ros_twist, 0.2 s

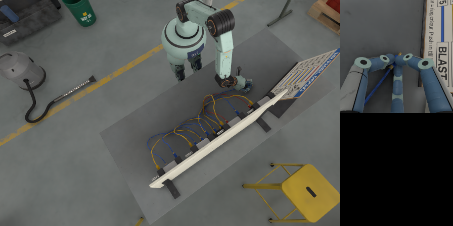R 522 119 868, 32 74 -58, 92 -9 39, 6, tips 0 -12 145, 6 3 142, -10 10 145. Base. Camera 835 -601 2083, -35 14 -93, 55 83 -8

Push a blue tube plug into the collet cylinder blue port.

twist: {linear: {x: -0.004, y: -0.008, z: 0.067}, angular: {x: 0.00, y: 0.00, z: 0.00}}
gripper: {position: 0.000}
thumb: {thumb_x: 0.000, thumb_y: -0.005, thumb_z: 0.004}
index: {index_x: 0.022, index_y: 0.011, index_z: 0.011}
middle: {middle_x: -0.019, middle_y: 0.010, middle_z: 0.009}
cmd_vel: {linear: {x: 0.000, y: 0.000}, angular: {z: 0.00}}
